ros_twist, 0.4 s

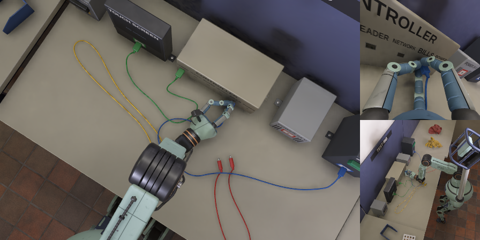R 629 -53 51, 96 -28 -6, -28 -96 0, 3, tips 0 -5 142, 11 2 145, -11 3 145. Base. Camera 391 -10 1184, 10 6 -99, 54 -84 0

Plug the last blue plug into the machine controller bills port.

twist: {linear: {x: 0.005, y: -0.003, z: -0.001}, angular: {x: -0.06, y: 0.01, z: 0.00}}
gripper: {position: 0.000}
thumb: {thumb_x: 0.000, thumb_y: 0.000, thumb_z: 0.000}
index: {index_x: -0.001, index_y: -0.002, index_z: 0.002}
middle: {middle_x: 0.000, middle_y: 0.000, middle_z: 0.000}
cmd_vel: {linear: {x: 0.000, y: 0.000}, angular: {z: 0.000}}
